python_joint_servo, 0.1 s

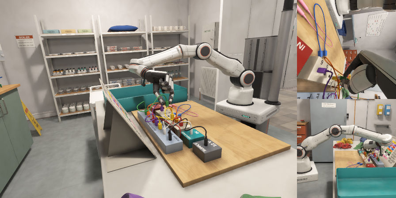R joints 25 51 52 -64 -153 65, 683 -67 138, 38 66 -65, -80 58 12, 1, tips 22 51 177, 23 82 178, 9 64 89, -14 61 79, -31 59 72. Torso joints 390. Base. Camera 1194 536 388, -53 -80 -29, -82 57 -6
arm.servo_j([0.442, 0.898, 0.915, -1.119, -2.664, 1.142])
arm.gripper.move(0.001)
arm.move_thumb(0.022, 0.051, 0.177)
arm.move_index(0.023, 0.082, 0.178)
arm.move_middle(0.009, 0.064, 0.089)
arm.move_ring(-0.014, 0.061, 0.079)
arm.move_little(-0.031, 0.059, 0.072)
torso.move(0.390)
base.move(0.000, 0.000, 0.000)

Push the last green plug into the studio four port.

arm.servo_j([0.444, 0.913, 0.938, -1.187, -2.582, 1.002])
arm.gripper.move(0.000)
arm.move_thumb(0.023, 0.069, 0.171)
arm.move_index(0.026, 0.063, 0.171)
